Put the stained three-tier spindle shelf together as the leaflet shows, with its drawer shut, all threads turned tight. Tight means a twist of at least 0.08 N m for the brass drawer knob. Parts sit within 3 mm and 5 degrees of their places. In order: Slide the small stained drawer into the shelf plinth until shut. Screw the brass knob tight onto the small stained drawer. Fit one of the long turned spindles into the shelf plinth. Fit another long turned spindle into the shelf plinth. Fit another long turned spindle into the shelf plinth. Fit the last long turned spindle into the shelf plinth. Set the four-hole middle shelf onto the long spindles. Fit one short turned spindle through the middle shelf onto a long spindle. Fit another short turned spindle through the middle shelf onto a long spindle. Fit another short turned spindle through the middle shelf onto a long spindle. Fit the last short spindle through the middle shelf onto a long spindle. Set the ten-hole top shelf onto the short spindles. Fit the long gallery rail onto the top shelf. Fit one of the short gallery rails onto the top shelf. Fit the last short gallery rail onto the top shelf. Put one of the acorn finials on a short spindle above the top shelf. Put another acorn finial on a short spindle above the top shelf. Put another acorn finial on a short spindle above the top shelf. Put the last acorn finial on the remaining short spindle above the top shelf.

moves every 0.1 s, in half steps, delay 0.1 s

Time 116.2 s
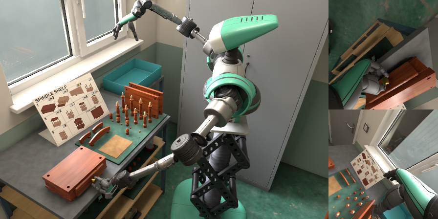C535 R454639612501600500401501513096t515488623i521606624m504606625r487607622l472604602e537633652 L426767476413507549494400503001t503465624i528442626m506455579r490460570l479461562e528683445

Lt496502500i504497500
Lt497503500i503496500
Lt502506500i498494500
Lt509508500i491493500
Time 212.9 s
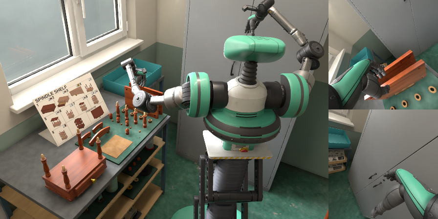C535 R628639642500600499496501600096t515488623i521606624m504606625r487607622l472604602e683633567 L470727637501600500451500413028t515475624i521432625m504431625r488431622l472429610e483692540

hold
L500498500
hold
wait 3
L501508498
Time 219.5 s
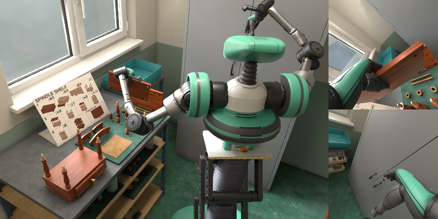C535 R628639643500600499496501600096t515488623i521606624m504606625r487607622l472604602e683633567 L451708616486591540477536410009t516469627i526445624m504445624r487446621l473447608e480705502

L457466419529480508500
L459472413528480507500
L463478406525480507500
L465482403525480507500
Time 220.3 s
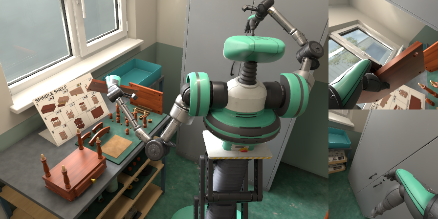C535 R628639642500600499496501600096t515488623i521606624m504606625r487607622l472604602e682633567 L435698581463569563494566425009t516470627i526445624m504446624r487446621l473447608e503720483

L468496392526482506500
L468496392525482507500
L468498392525480507500
L468500392527480508500
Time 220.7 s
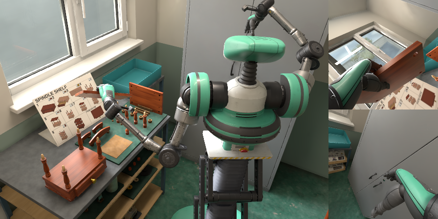C535 R628639642500600499496501600096t515488623i521606624m504606625r487607622l472604602e682633567 L428696559451555568500578437009t516470627i526445624m504446624r487446621l473447608e517724480

L470502394528480507500
L470506397528480507500
L472510398528480510500
L473514399528478510500
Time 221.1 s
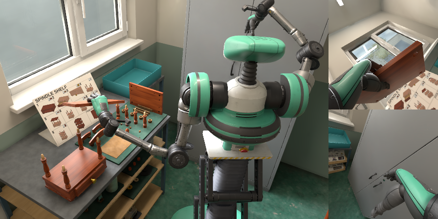C535 R628639642500600499496501600096t515488623i521606624m504606625r487607622l472604602e682633567 L420695534437536569503589455009t516470627i526446624m504446624r488446621l473447608e526728485

L473516399528478510500
L473520399530478511500
L473522399530476511500
L474526405530476511500
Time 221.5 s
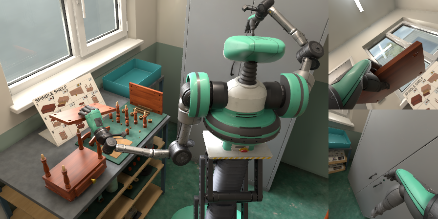C535 R628639642500600499496501600096t515488623i521606624m504606625r487607622l472604602e683633567 L413697512424518563502597474009t516470627i525446624m504446624r488446621l473447608e526730493

L476528412527478511500
L479534421525482510500
L483540438521484506500
L485548455516488505500
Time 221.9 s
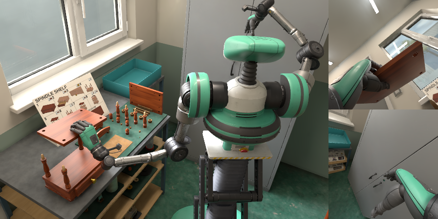C535 R628639642500600499496501600096t515488623i521606624m504606625r487607622l472604602e682633567 L409701495416503554498599490009t516470627i525446624m504446624r488446621l473447608e522730497

L490552471512492504500
L495554483
L499544494502498501500
L500528500e497498495
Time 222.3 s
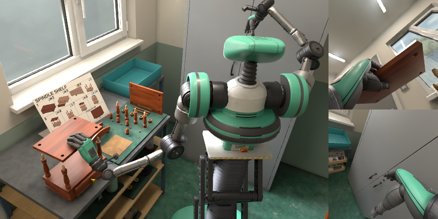C535 R628639642500600499496501600096t515488623i521606624m504606625r487607622l472604602e682633567 L406713487412497548495600498010t516470628i525446624m504446624r488446621l473447608e517729499

L500512500e499498494
Le503500497
hold
hold
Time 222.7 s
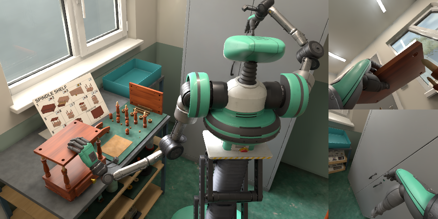C535 R628639642500600499496501600096t515488623i521606624m504606625r487607622l472604602e683633567 L406716487412496548495600498009t516470628i525446624m504446624r488446621l473447608e517728498

hold
L502498501502500501500
hold
hold
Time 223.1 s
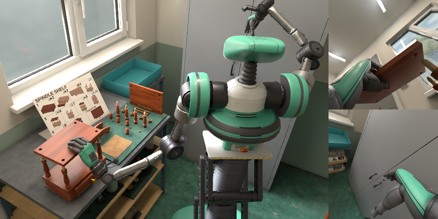C535 R628639642500600499496501600096t515488623i521606624m504606625r487607622l472604602e682633567 L406716487412496548495600499009t516470628i525446624m504446624r488446621l473447608e517729498

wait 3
L502496501
hold
hold
L501496498
hold
hold
L500502500500502500500
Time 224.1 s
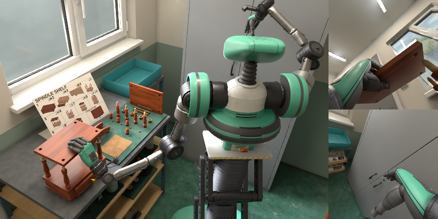C535 R628639642500600499496501600096t515488623i521606624m504606625r487607622l472604602e682633567 L406716487412496548495600499009t516470628i525446624m504446624r488446621l473447608e517729498

L499506502498506499500
L499508502500508497500
L499508502500506497500
L500504500500504500500
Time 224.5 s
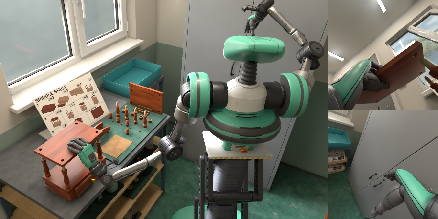C535 R628639642500600499496501600096t515488623i521606624m504606625r487607622l472604602e682633567 L406718487414498551497600498009t516470628i525446624m504446624r488446621l473447608e516728496

hold
hold
hold
hold
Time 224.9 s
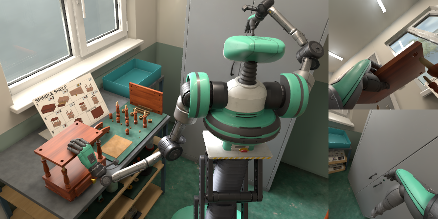C535 R628639642500600499496501600096t515488623i521606624m504606625r487607622l472604602e682633567 L406718487415498552496600498009t516470628i525446624m504446624r488446621l473447608e516728496

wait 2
L500500500
L500504500
L500506500
L503508500
